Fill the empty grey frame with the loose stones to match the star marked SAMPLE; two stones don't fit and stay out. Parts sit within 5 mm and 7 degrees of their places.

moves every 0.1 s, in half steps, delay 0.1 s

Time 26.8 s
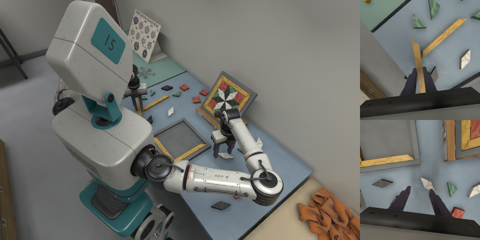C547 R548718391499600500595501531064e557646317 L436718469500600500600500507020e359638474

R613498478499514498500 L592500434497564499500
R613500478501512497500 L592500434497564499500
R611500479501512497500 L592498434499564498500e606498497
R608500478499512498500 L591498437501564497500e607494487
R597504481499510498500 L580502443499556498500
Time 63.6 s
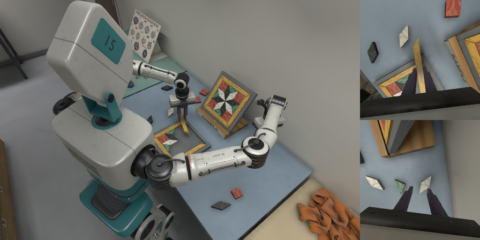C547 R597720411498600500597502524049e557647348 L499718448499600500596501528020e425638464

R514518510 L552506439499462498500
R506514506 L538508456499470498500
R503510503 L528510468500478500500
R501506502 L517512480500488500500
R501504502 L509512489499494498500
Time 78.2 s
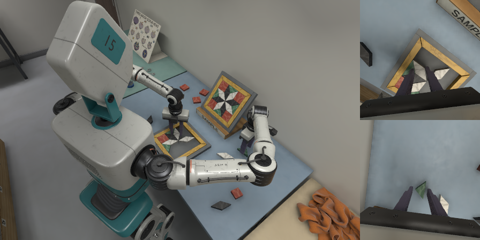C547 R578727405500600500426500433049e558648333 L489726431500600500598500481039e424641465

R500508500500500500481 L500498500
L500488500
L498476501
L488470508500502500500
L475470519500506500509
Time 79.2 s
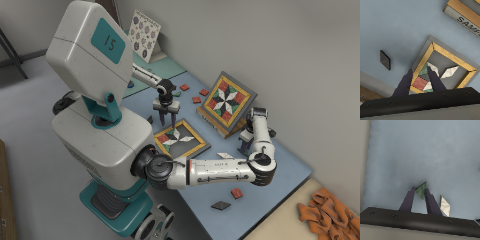C547 R578730405500600500426500433033e558649334 L476718441501600500596499471048e408637472

R498466501500498500500 L416500559499520503500e402500521
R484456501500492500500 L425504554499518503500e414504513
R466456500500482500500 L437508546501514502500e427504507
R446468501500470500500 L452512534501510502500
R427480501500460500500 L466514524501508502500
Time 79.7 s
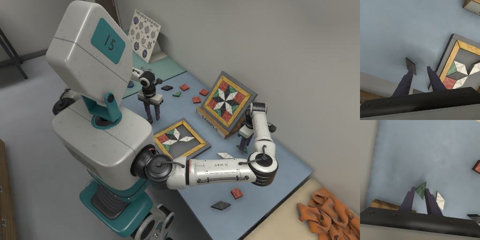C547 R574721405500600500431500428033e558646332 L454719456500600500589500454048e383637477

R408488500498450501500 L480516515
R396492502498444501500 L488518508500502500500
R390498504501440502500 L493514504
R387500503501440502500e499490517 L498510501
R389502500499440503500 L500506500
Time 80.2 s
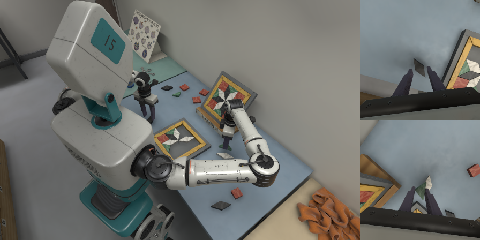C547 R549718405501600500473501404033e558645331 L449723460500600499587500451048e377639477

R389500502499440503500
R389500502499440503500
R391500501501442502500 L502500499
R402504502501448502500
R418508501498456501500
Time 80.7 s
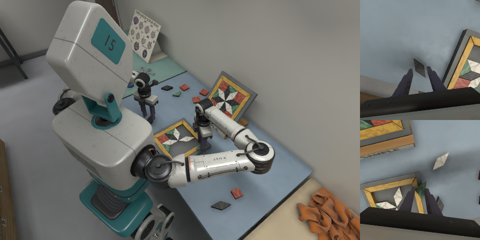C547 R518718406501600500530500405033e557643342 L449724460500600500587500451048e377640477

R439512501498468501500
R456512501501476502500
R473512500501486502500 L500500500
R485512500501492502500
R494510500
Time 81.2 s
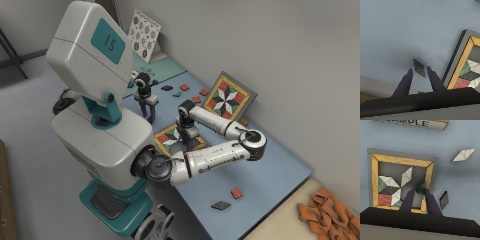C547 R502721406500600500556500417033e555644353 L449723460500600500587500451048e378640477

R498506501500498500500
R498502501
hold
R500500500
hold
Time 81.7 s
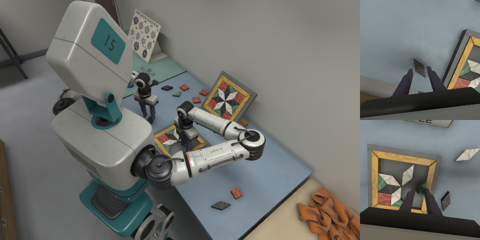C547 R501722406500600500558500418033e555645354 L449724460500600500587500451048e377640477

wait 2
R500502500
R500506500500502500500e499496503
R500508500
R500508500
R500508500
R502508499
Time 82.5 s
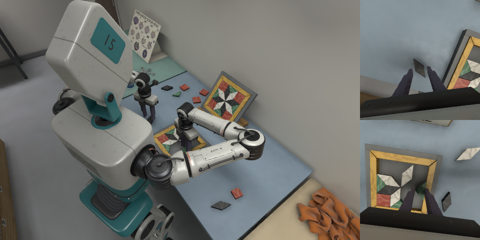C547 R501724406500600500557500418033e555645354 L449724460500600500587500451048e377639477

R501508497
R501508497
hold
R500502500
hold
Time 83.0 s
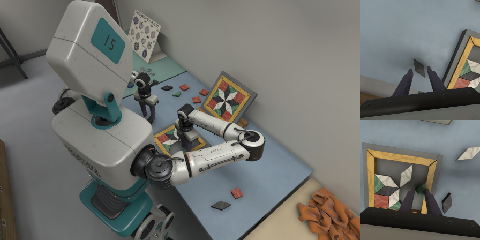C547 R502726406500600500557500418033e555646354 L449724460500600500587500451048e377639477

hold
hold
R500500500500500500510 L498512501
R500500500500500500507 L498524501
L498526501
L498522501
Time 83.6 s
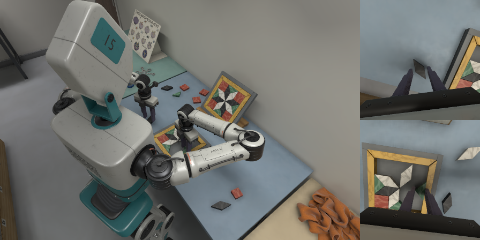C547 R502726406500600500557500418033e555646354 L448727460500600500587500451048e378641478

L500514500
R500498500 L500508500502500499481
R500488500
R499476498
R500470500
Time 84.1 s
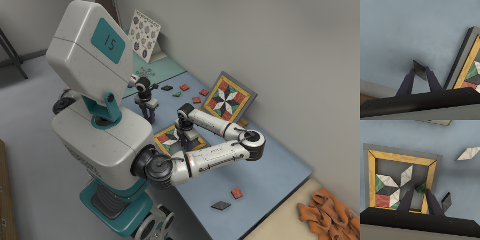C547 R502725406500600500557500418040e555646354 L448730460500600501587500451038e378642478

R500472500
R500478500
R500486500 L500500500500500500494
R501492502
R501496502 L500496500
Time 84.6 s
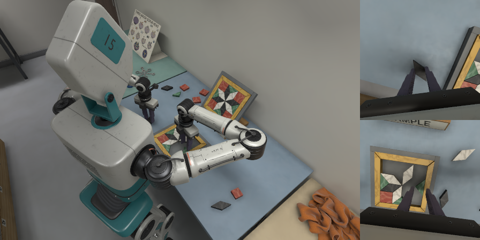C547 R502718405500600500557500418040e555643353 L448730460500600501587500451033e378642478

R500498500 L500482500
L497466499500498500500
L481458500500490500500
L460456500500482500500
L441466500498474501500
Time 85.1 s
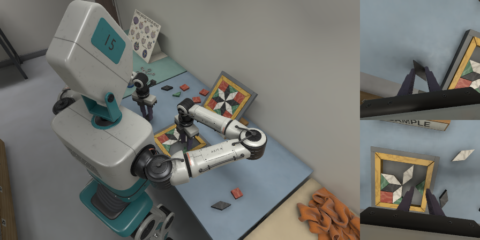C547 R502718406500600500557500418040e555642353 L445722460500600501590500455033e375640477

L433478501498472501500e430490485
L448488500501478502500
L468494500501486502500
L484498501499492503500
L492500501498496501500
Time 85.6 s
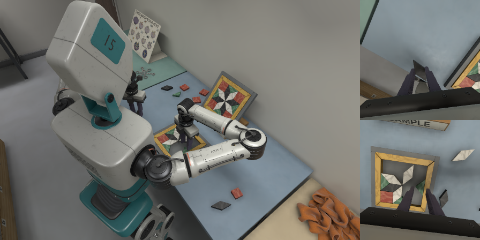C547 R502718406500600500557500418040e555643353 L432718460500600500596500474033e360638474

L496500499500498500500
hold
L500500500
hold
B500500499
B500500493
B500500483
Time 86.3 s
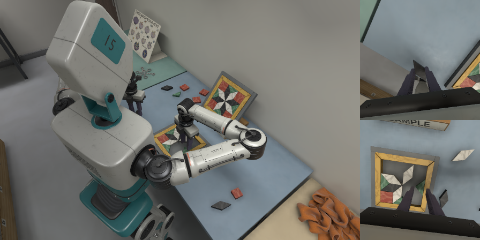C547 R502718405500600500557500418040e555643353 L432718460500600500597500475033e359638474

B500500470
R501500497 L502500499 B500500459
B500500449
L502500499 B500500440
B500500433
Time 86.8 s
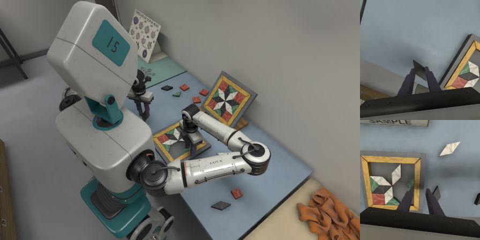C547 R507718395500600500546500411040e554643336 L445718458500600500593500463033e374638481

R502500499 B500500428
B500500425
B500500425
B500500427
B500500430
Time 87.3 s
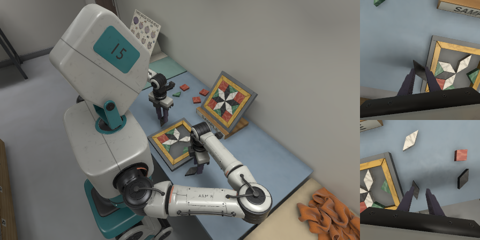C547 R515718373500600500523500403040e543643301 L470718450500600500581500441033e411638490

B500500436
B500500443
B500500452
B500500463
B500500474
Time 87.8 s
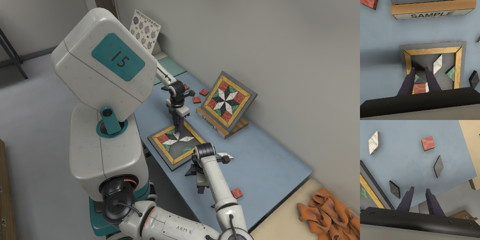C547 R516718349500600500496500400040e527643275 L493718435500600500563500422033e443638489

R499500503 B500500486
L499500503
R501500502
hold
hold
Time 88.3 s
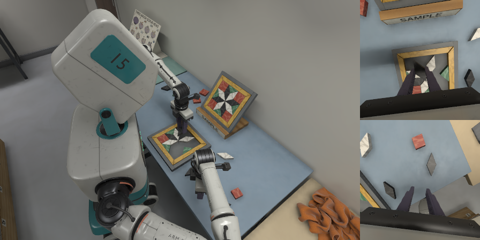C547 R515718344500600500491500400040e523643270 L497718431500600500559500419033e449638488

hold
L504510499
L505520496500502500500
L505520496
L505512496
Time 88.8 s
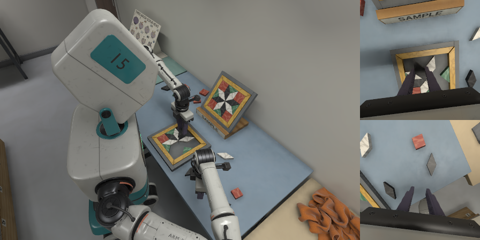C547 R516718344500600500491500400040e523643270 L497720431500600500558500419033e450639488

L504508499
L502504499
hold
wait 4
L502500499500502500500
hold
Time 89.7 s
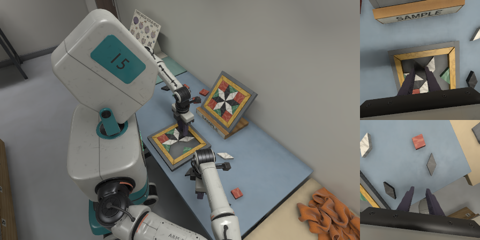C547 R516718344500600500491500400040e523643270 L498722430500600500558500418033e451640488

L501500497
L501500497
L501504497
L500506500
L500508500
